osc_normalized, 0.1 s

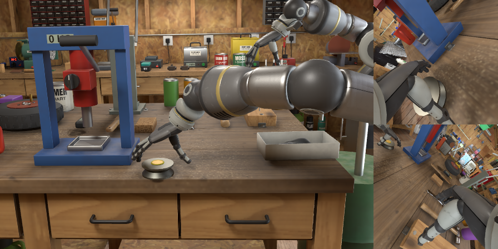R 555 -390 219, 0 0 -100, 100 0 0, 81, tips 13 -10 103, 18 89 104, 3 90 105, -11 90 102, -24 88 86. L 859 -14 22, 0 0 -100, -98 20 0, 81, tips 12 25 95, 18 -107 92, 4 -104 96, -11 -111 88, -24 -100 76. Camera 755 914 368, 4 -96 -26, -100 -4 -2

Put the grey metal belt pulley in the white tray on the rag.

[0.000, 0.000, 0.000, 0.000, 0.000, 0.000, -1.00, 0.000, 0.000, 0.000, 0.000, 0.000, 0.000, 0.000, 0.000, 0.000, 0.000, 0.000, 0.000, 0.000, 0.000, 0.000, 0.002, -0.004, 0.007, 0.000, 0.000, 0.000, -1.00, 0.000, 0.019, -0.012, 0.000, 0.000, 0.000, 0.000, 0.017, 0.013, 0.000, 0.000, 0.000, 0.000, 0.000, 0.000]
